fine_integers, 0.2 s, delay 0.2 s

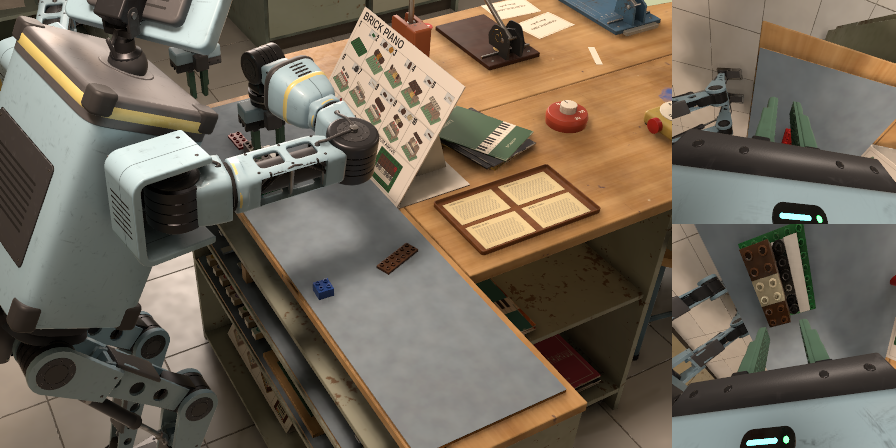R 415 6 910, 0 0 -100, 98 -19 0, 40. L 429 333 895, 0 0 -100, 99 -13 0, 18. Base. Camera -414 -1357 1993, 46 62 -63, 80 -60 0
41532,620,91024,24259,19938,-11,4044,42909,33320,89495,-23566,-20764,-7,1783,0,0,0

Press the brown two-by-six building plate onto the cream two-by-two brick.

43200,-7681,92061,26740,16460,45,4044,42910,33276,89504,-23562,-20752,1,1783,0,-6,-1
